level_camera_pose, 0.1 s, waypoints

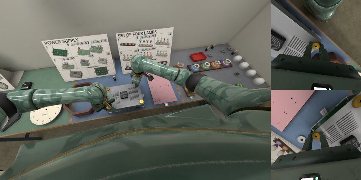R 16 558 335, 0 100 0, -32 0 -95, 25. L -171 558 161, -1 100 -1, -79 -1 -61, 24. Base. Camera 629, 0 89 45, 100 0 0
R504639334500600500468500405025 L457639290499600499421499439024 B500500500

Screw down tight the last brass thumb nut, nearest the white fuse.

R504640334499600500462500408014 L457639290499600500412499452014
